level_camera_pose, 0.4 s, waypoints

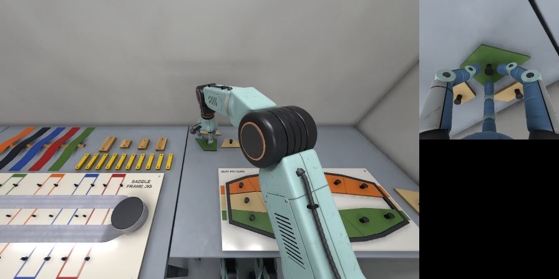R -8 516 501, 0 100 1, -26 -1 97, 31, tips 0 -23 147, 20 12 147, -20 12 147. Base. Head 0 46. Camera 562, 0 72 70, 100 0 0
R498629375500600501474499597031t500500500i500500500m500500500 B500500500 E500500

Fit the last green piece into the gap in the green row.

R498634375500600501475499597012t500511500i492495500m509495500
